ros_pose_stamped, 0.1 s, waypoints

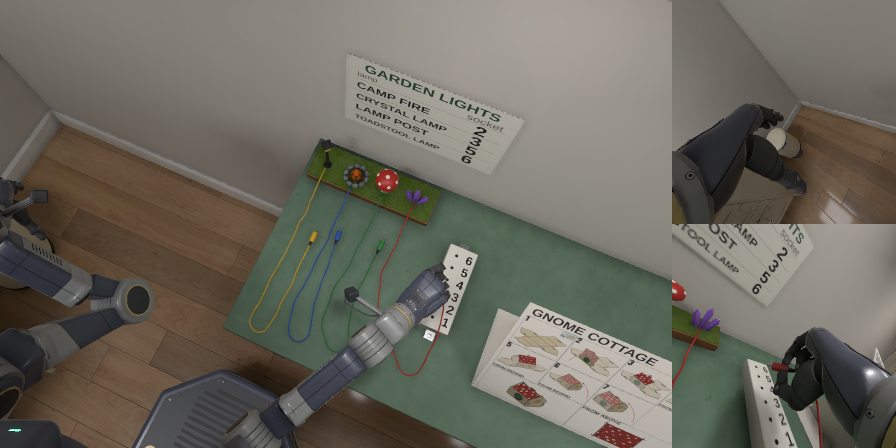R 621 -383 117, 55 -26 -79, 74 -28 61, 2, tips 18 34 107, 19 56 108, 6 45 63, -10 43 56, -22 42 51. L 367 417 265, 6 1 -100, -54 -84 -4, 96, tips 15 12 123, 21 -106 124, 4 -106 125, -13 -107 122, -28 -104 102. Base. Camera 276 -305 1287, 30 14 -94, 42 -91 0
right_pose: {position: {x: 0.6210, y: -0.3825, z: 0.1172}, orientation: {x: 0.784, y: 0.531, z: 0.166, w: 0.276}}
right_gripper: {position: 0.0017}
right_thumb: {thumb_x: 0.0179, thumb_y: 0.0336, thumb_z: 0.1067}
right_index: {index_x: 0.0187, index_y: 0.0558, index_z: 0.1076}
right_middle: {middle_x: 0.0064, middle_y: 0.0447, middle_z: 0.0629}
right_ring: {ring_x: -0.0098, ring_y: 0.0430, ring_z: 0.0560}
right_little: {little_x: -0.0217, little_y: 0.0415, little_z: 0.0512}
left_pose: {position: {x: 0.3674, y: 0.4169, z: 0.2650}, orientation: {x: -0.959, y: 0.282, z: -0.028, w: 0.014}}
left_gripper: {position: 0.0960}
left_thumb: {thumb_x: 0.0151, thumb_y: 0.0120, thumb_z: 0.1231}
left_index: {index_x: 0.0211, index_y: -0.1057, index_z: 0.1242}
left_middle: {middle_x: 0.0040, middle_y: -0.1062, middle_z: 0.1253}
left_ring: {ring_x: -0.0125, ring_y: -0.1069, ring_z: 0.1215}
left_little: {little_x: -0.0281, little_y: -0.1044, little_z: 0.1022}
base: {forward: 0.0000, left: 0.0000, turn_left: 0.000}

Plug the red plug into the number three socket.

right_pose: {position: {x: 0.6235, y: -0.3888, z: 0.1202}, orientation: {x: 0.708, y: 0.609, z: 0.119, w: 0.337}}
right_gripper: {position: 0.0000}
right_thumb: {thumb_x: 0.0189, thumb_y: 0.0435, thumb_z: 0.1017}
right_index: {index_x: 0.0206, index_y: 0.0470, index_z: 0.1028}
right_middle: {middle_x: 0.0063, middle_y: 0.0447, middle_z: 0.0638}
right_ring: {ring_x: -0.0100, ring_y: 0.0424, ring_z: 0.0566}
right_little: {little_x: -0.0209, little_y: 0.0401, little_z: 0.0523}
left_pose: {position: {x: 0.3677, y: 0.4181, z: 0.2643}, orientation: {x: -0.959, y: 0.281, z: -0.028, w: 0.015}}
base: {forward: 0.0000, left: -0.0002, turn_left: 0.000}
